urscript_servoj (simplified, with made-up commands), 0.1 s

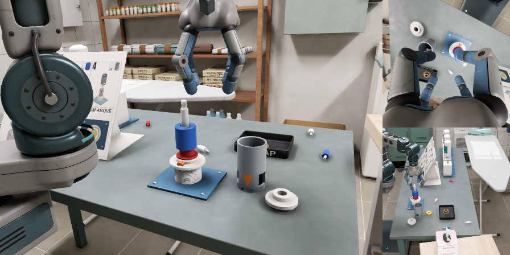R joints 51 -18 -8 111 -2 78 -100, 406 -277 221, 0 1 -100, 36 93 1, 73, tips 0 -46 157, 46 0 157, 0 46 158, -46 0 157. Torso joints 575. Base. Camera -99 -521 328, 82 47 -33, 48 -87 -5
servoj([0.8823, -0.3164, -0.1427, 1.9395, -0.0288, 1.3537, -1.7418])
rq_move(139)
set_thumb([0.000, -0.046, 0.157])
set_index([0.046, 0.000, 0.157])
set_middle([0.000, 0.046, 0.158])
set_ring([-0.046, 0.000, 0.157])
set_torso([0.575])
set_base([0.000, 0.000, 0.0000])

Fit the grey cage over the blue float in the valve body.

servoj([0.9237, -0.2953, 0.0006, 1.8709, 0.0084, 1.2700, -1.8318])
set_index([0.047, 0.000, 0.157])
set_base([0.000, 0.000, -0.0001])
